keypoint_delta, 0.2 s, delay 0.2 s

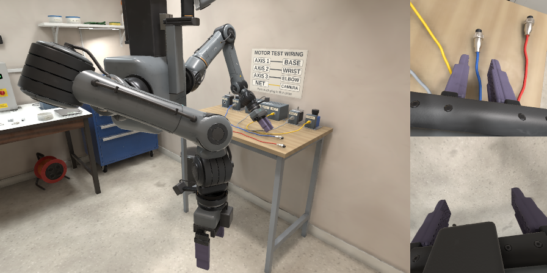R 13 456 465, 0 100 0, -37 0 -93, 94. L 345 449 1294, 54 71 -45, -64 0 -77, 30. Base. Camera 497, 0 36 93, 100 0 0

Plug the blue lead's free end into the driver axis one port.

R500500500 L533513469509501506504501510 B500500500
